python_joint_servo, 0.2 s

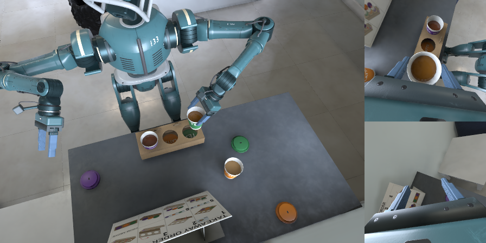R joints 90 87 -68 136 -126 89 -73, 433 -398 331, 73 -35 -58, -66 -58 -48, 80. L joints 108 68 -109 125 -66 54 -37, 376 155 197, 6 -58 -81, -100 -10 0, 79. Torso joints 386. Base. Camera 873 -51 1080, -47 14 -87, 29 96 0
right.servo_j([1.574, 1.517, -1.191, 2.375, -2.207, 1.545, -1.278])
right.gripper.move(0.080)
left.servo_j([1.885, 1.193, -1.910, 2.184, -1.153, 0.938, -0.637])
left.gripper.move(0.079)
torso.move(0.386)
base.move(0.000, 0.000, 0.000)

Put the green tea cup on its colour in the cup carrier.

right.servo_j([1.571, 1.519, -1.194, 2.378, -2.211, 1.541, -1.276])
left.servo_j([1.836, 1.108, -1.977, 2.186, -1.247, 0.812, -0.575])
left.gripper.move(0.077)
torso.move(0.388)
